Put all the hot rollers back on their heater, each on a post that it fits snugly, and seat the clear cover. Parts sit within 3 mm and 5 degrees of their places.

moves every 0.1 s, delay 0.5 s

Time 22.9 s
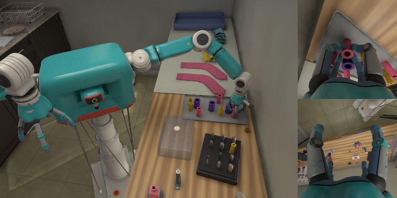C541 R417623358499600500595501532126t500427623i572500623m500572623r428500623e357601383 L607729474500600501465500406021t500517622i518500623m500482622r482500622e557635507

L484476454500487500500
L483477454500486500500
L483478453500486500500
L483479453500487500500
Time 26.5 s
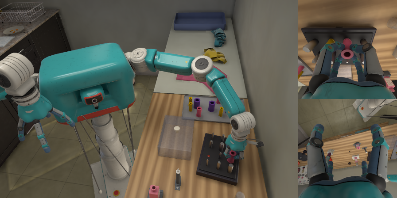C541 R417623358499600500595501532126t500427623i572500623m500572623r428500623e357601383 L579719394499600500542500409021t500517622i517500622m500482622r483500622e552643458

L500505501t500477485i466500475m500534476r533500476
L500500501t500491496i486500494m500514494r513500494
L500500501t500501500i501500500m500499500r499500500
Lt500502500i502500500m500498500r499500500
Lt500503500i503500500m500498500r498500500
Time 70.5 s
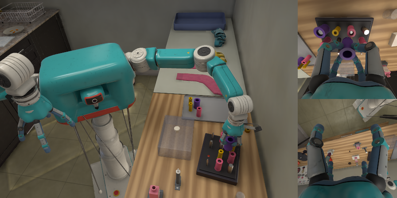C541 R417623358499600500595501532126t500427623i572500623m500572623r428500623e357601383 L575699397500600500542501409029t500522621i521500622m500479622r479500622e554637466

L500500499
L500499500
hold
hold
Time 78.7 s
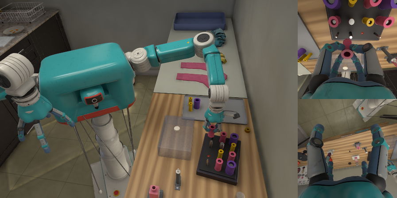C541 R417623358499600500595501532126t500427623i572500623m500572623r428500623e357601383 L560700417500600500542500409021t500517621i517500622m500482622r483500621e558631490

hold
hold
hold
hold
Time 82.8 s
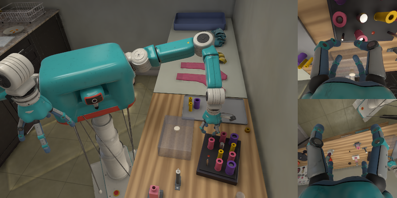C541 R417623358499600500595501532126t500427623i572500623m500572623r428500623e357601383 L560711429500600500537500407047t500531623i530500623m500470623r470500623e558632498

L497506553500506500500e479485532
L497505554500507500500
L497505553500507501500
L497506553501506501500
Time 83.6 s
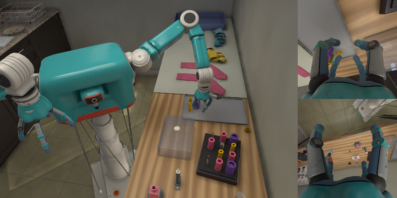C541 R417623358499600500595501532126t500427623i572500623m500572623r428500623e357601383 L558716475500600499518499402049t500531623i532500623m500469623r469500623e543617530

L501505504
L500503502500501500500
hold
hold
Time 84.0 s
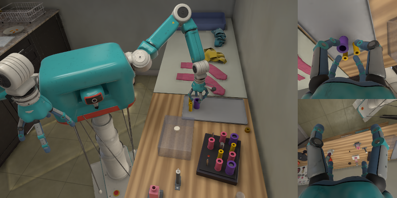C541 R417623358499600500595501532126t500427623i572500623m500572623r428500623e357601383 L557720496500600500509500400049t500531623i532500623m500469623r469500623e534611538

hold
hold
hold
hold
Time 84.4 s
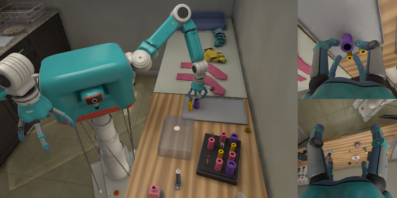C541 R417623358499600500595501532126t500427623i572500623m500572623r428500623e357601383 L557722499500600500508500400049t500531623i532500623m500469623r469500623e534612538

L500499500
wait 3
L500506500
L501512499t500496500i496500500m500504500r504500500
L501515500t500488500i488500500m500511500r511500500
L500513501m500511500r511500500
L499507501t500491497i487500496m500513496r513500496
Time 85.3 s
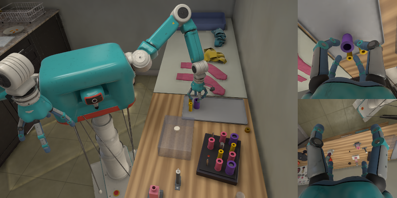C541 R417623358499600500595501532126t500427623i572500623m500572623r428500623e357601383 L557723499500600500508500400049t500531623i532500623m500469623r469500623e534612538

Lt500481489i472500484m500528484r528500484
L500501501t500471480i460500469m500541469r539500470
L500499500t500469478i459500466m500542466r541500467
L500492500t500470479i460500467m500541467r540500468
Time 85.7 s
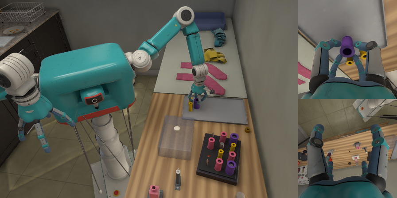C541 R417623358499600500595501532126t500427623i572500623m500572623r428500623e357601383 L557728498500600500508500400037t500525623i526500623m500474623r474500623e538614535

L500483499t500471480i460500468
L501472492500499500500
L502465483500498500500
L505468471500496500500e497500504
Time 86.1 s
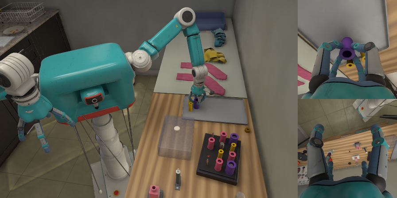C541 R417623358499600500595501532126t500427623i572500623m500572623r428500623e357601383 L557729498500600500508500400030t500521622i522500622m500478622r478500622e539615534

L507475460500495500500e510508495
L509482453500495500500
L509487452500495500500
L509489451500494500500
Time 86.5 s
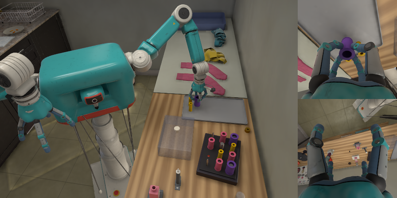C541 R417623358499600500595501532126t500427623i572500623m500572623r428500623e357601383 L558721496500600500509500400029t500521621i522500622m500478622r479500621e535612537

L509488451500494500500
L508488451500494500500
L508488451500494499500
L509488451500494499500
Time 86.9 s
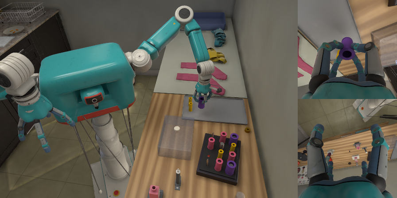C541 R417623358499600500595501532126t500427623i572500623m500572623r428500623e357601383 L561711478500600500516500401029t500521621i522500622m500478622r479500621e538614535

L509488451499495500500
L508489452499495500500
L508488452500494499500
L509488451500494499500e508511456
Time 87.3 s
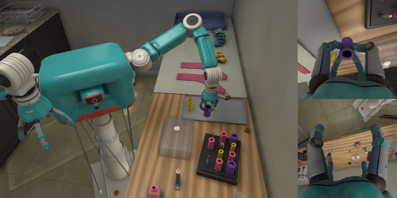C541 R417623358499600500595501532126t500427623i572500623m500572623r428500623e357601383 L564707457499600501525501403029t500521621i522500622m500478622r479500621e548620523

L509490452500495500500e505510455
L507495457499495500500
L506501465500496500500
L504505478500498499500
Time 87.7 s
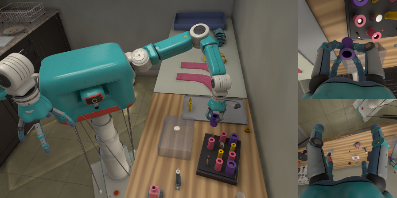C541 R417623358499600500595501532126t500427623i572500623m500572623r428500623e357601383 L568702436500600500533500405029t500521621i522500622m500478622r479500621e556628507

L501507491499499499500
L500506499
L500503501
L500502501500500500500
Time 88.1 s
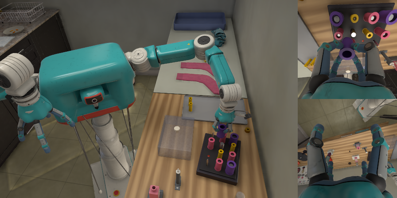C541 R417623358499600500595501532126t500427623i572500623m500572623r428500623e357601383 L571699416499600500540500408029t500521621i522500622m500478622r479500621e558633488

hold
hold
hold
hold
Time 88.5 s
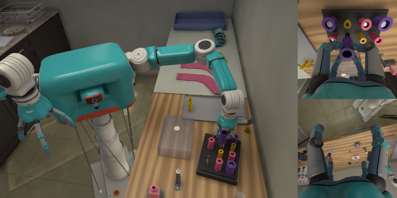C541 R417623358499600500595501532126t500427623i572500623m500572623r428500623e357601383 L572702411500600500541500409029t500521621i522500622m500478622r479500621e558636482

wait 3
L500503501
L500509500501500501500
L500512500
L500512500
L500515501
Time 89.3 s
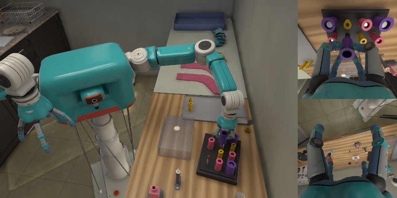C541 R417623358499600500595501532126t500427623i572500623m500572623r428500623e357601383 L572703411500600500541500409029t500521621i522500622m500478622r479500621e558636482

L500520501
L500527502
L500529501500500500500
L500526502
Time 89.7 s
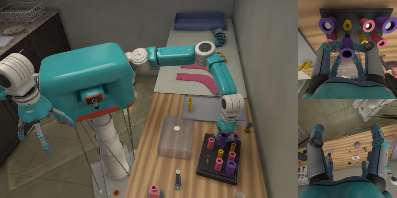C541 R417623358499600500595501532126t500427623i572500623m500572623r428500623e357601383 L572707411499600501541501409029t500521621i522500622m500478622r479500621e558638481

L500520502
L500513502
hold
hold
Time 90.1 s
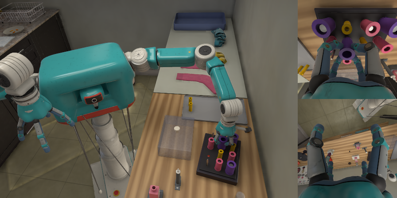C541 R417623358499600500595501532126t500427623i572500623m500572623r428500623e357601383 L572715411499600500542501409029t500521621i522500621m500478622r479500621e558641479

L500504501t500477487i467500479m500534479r533500479
L500500501t500492496i487500495m500513495r513500495
L500500501t500501500i500500501m500500501r500500501
Lt500502500i502500500m500498500r498500500
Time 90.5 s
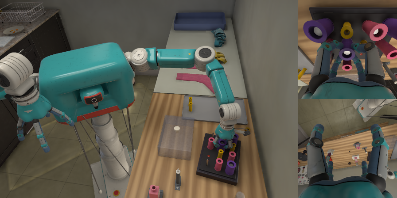C541 R416623359499600500595501532126t500427623i572500623m500572623r428500623e357601383 L572720411500600499542500409029t500521621i522500621m500478621r479500621e558643479

Lt500503500i503500500m500498500r498500500
L500500501t500503499i503500499m500497499r497500499
L500491501t500508501i508500500m500493500r493500500
L499482503i507500501r491500501
L496475510m500494501r494500501
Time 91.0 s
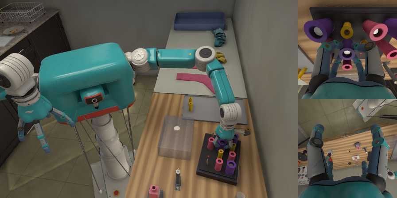C541 R417623358499600500595501532126t500427623i572500623m500572623r428500623e357601383 L572719411499600500542501409032t500522621i523500622m500477622r477500622e558643479

L493475521500499500500t500498501i497500501m500503501r503500501
L489484536i496500501m500503501r504500501
L485495548500499500500m500504500
L483501553500498500500t500495500i495500500m500505500r505500500
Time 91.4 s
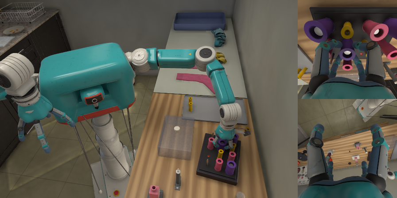C541 R417623358499600500595501532126t500427623i572500623m500572623r428500623e357601383 L572719411499600500542501409040t500526621i527500622m500473622r474500622e558643479

L482503554500498500500t500496499i494500498m500505498r506500498
L482504554500498500500t500485494i479500490m500521491r522500490
L482504554t500497499i494500498m500505498r506500498
L483504554500498501500t500487495i482500492m500518492r518500492
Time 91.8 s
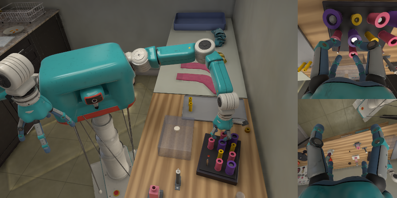C541 R417623358499600500595501532126t500427623i572500623m500572623r428500623e357601383 L570710420499600500542500409045t500529623i529500623m500471623r471500623e559636489

L483504554t500506504i509500505m500492505r491500505e479480537
L483504553500498500500t500505503e477481535
L482504553e474480533
L482504554501498500500t500504501m500494502e472479530
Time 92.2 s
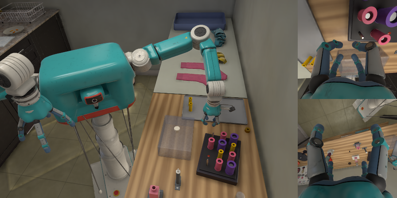C541 R417623358499600500595501532126t500427623i572500623m500572623r428500623e357601383 L562712443500600500545500411031t500523622i521500621m500478621r479500621e555628509

L483505552
L486508544500499500500
L489511534500499500500i501500500r499500500
L494512519
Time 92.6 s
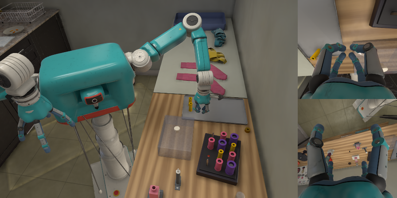C541 R417623358499600500595501532126t500427623i572500623m500572623r428500623e357601383 L555714466500600500547500412024t500520622i517500621m500483621r483500621e546619525

L498512507
L500509502
L501505501
L500501500
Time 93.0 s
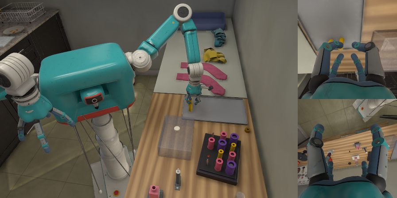C541 R417623358499600500595501532126t500427623i572500623m500572623r428500623e357601383 L548717487500600500549500413033t500524623i523500623m500477623r477500623e535611536

hold
hold
hold
hold
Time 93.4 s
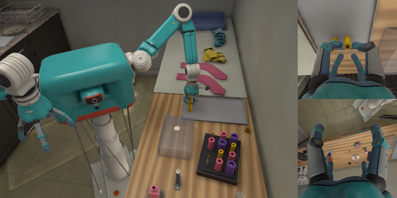C541 R417623358499600500595501532126t500427623i572500623m500572623r428500623e357601383 L547722492500600500549500413033t500524623i524500623m500477623r477500623e536610535

hold
L500499500
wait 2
L500505500
L500512500t500496500i496500500m500504500r504500500
L500515501t500488500i488500500m500512500r512500500
L500513501t500492496i488500495m500512495r512500495
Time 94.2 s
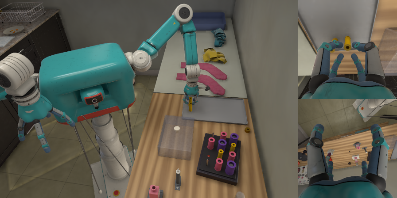C541 R417623358499600500595501532126t500427623i572500623m500572623r428500623e357601383 L547723492500600500549500413033t500524623i524500623m500477623r477500623e536611535

L500507501t500498500i497500500m500503500r503500500
Lt500499499i498500499m500502499r502500499
Lt500485494i480500490m500519490r519500490
L500499500t500473484i465500474m500535474r535500474
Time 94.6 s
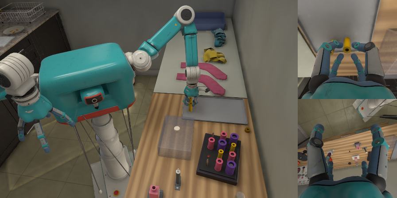C541 R417623358499600500595501532126t500427623i572500623m500572623r428500623e357601383 L547726492500600500549500413030t500522623i522500623m500478623r478500623e538612533

L501493497t500469476i459500462m500540462r541500462
L502485492
L505478480500501500500i461500463m500539463r539500463
L509476467t500471477e503505500
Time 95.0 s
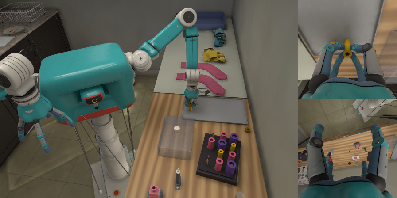C541 R417623358499600500595501532126t500427623i572500623m500572623r428500623e357601383 L547729492500600500549500413019t500517622i516500623m500484623r484500623e541614531

L513476458500502500500
L514478454
L514479453500502500500
L514480452
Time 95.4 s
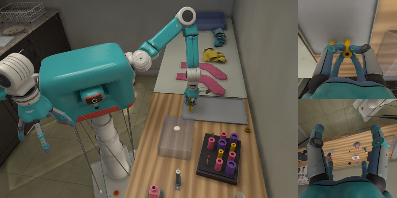C541 R417623358499600500595501532126t500427623i572500623m500572623r428500623e357601383 L547725490500600500549500413014t500513622i514500622m500486622r486500622e540613532

L514481452499502500500
L514482452499502500500
L514483453500502500500
L513483454500502500500
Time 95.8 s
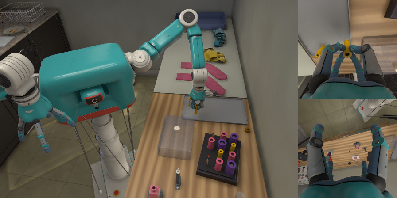C541 R417623358499600500595501532126t500427623i572500623m500572623r428500623e357601383 L553716471500600501547500412014t500513622i514500622m500486622r486500622e543617529

L513485456
L512488460500502500500e509509467
L508493472e506507473
L504498484
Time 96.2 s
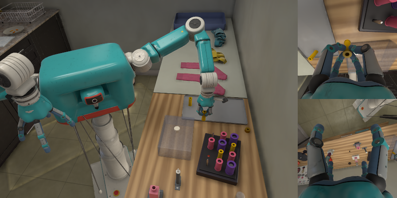C541 R417623358499600500595501532126t500427623i572500623m500572623r428500623e357601383 L559708450500600500544500410014t500513622i514500622m500486622r486500622e551623518

L502501494
L502500496499500499500
hold
L500499500
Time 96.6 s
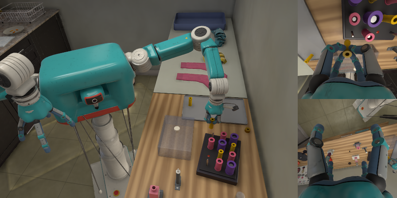C541 R417623358499600500595501532126t500427623i572500623m500572623r428500623e357601383 L564702432499600500542501409014t500513622i514500622m500486622r486500622e557629503

hold
hold
hold
L500504501
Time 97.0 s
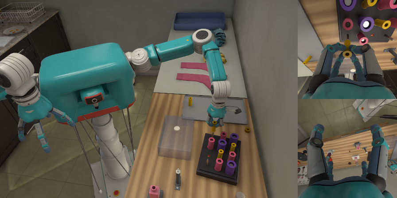C541 R417623358499600500595501532126t500427623i572500623m500572623r428500623e357601383 L565703428500600500542500409014t500513622i514500622m500486622r486500622e557630498

L500510501
L500512500
L500512500
L500516500
L500521501
L500526502
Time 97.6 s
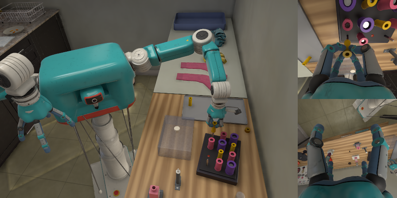C541 R417623358499600500595501532126t500427623i572500623m500572623r428500623e357601383 L565704428500600500542500409014t500513622i514500622m500486622r486500622e558631498

L500528502
L500525501
L500519502
L500511502i461499464r539499464
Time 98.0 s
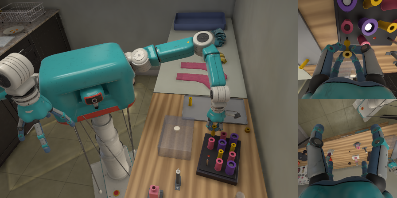C541 R417623358499600500595501532126t500427623i572500623m500572623r428500623e357601383 L565711428500600500542500409013t500513622i514500621m500486621r486500621e558633497

hold
L500510501
hold
L500509501t500477484i468500475m500533475r532500475
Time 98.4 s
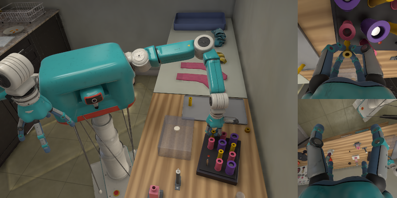C541 R417623358499600500595501532126t500427623i572500623m500572623r428500623e357601383 L565720428500600500542500409013t500513621i514500621m500486621r487500621e559636495

L500505501t500492496i487500494m500513494r513500494
L500501501t500501500i500500501m500500501r499500500
L500501501t500502500i502500500m500498500r498500500
L500501501t500503500i503500500m500497500r498500500
Lt500503499i503500499m500497499r497500499
L500499501t500508500i508500500m500492500r492500500
